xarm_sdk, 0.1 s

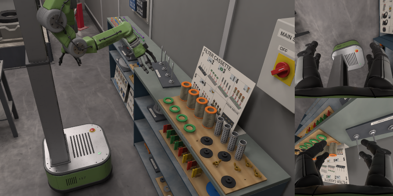R 487 -179 914, 51 -31 -80, 52 85 0, 86, tips 18 -51 147, 18 51 147, -18 51 147, -18 -51 147. L 73 433 698, 0 0 -100, 93 -36 0, 126, tips 18 74 147, 18 -74 147, -18 -74 147, -18 74 147. Base. Camera -39 -1435 1622, 31 76 -57, 93 -36 3
right.set_servo_cartesian([487.1, -179.0, 913.5, -180.0, 36.8, 148.4])
right.set_gripper_position(582)
right.move_thumb(18.4, -50.9, 146.7)
right.move_index(18.4, 51.4, 146.8)
right.move_middle(-18.4, 51.4, 146.8)
right.move_ring(-18.4, -51.3, 146.8)
left.set_servo_cartesian([73.3, 433.2, 697.9, 179.8, 0.1, 68.7])
left.set_gripper_position(850)
left.move_thumb(18.4, 74.0, 146.6)
left.move_index(18.4, -74.1, 146.5)
left.move_middle(-18.4, -74.1, 146.5)
left.move_ring(-18.4, 74.0, 146.6)
base.move(0.0, 0.0, 0.0)

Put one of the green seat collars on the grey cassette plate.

right.set_servo_cartesian([491.6, -196.7, 906.6, -180.2, 31.2, 148.3])
right.set_gripper_position(519)
right.move_thumb(18.4, -46.1, 146.7)
right.move_index(18.4, 46.4, 146.8)
right.move_middle(-18.4, 46.4, 146.8)
right.move_ring(-18.4, -46.3, 146.8)
left.set_servo_cartesian([73.4, 433.0, 697.9, 179.8, 0.1, 68.7])
base.move(0.0, -0.1, 0.0)
